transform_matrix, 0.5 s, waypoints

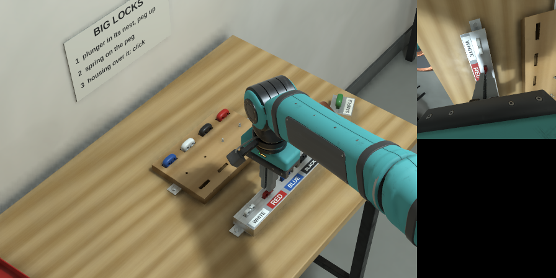R 566 6 57, 0 0 -100, 92 40 0, 3. Camera -210 479 1141, 63 -28 -72, -43 -90 -3
matrix: -0.402 0.916 0.000 0.566 0.916 0.402 -0.003 0.006 -0.003 -0.001 -1.000 0.057; gripper: 0.003

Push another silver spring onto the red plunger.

matrix: -0.402 0.916 0.001 0.567 0.916 0.402 -0.003 0.006 -0.003 -0.001 -1.000 0.057; gripper: 0.000
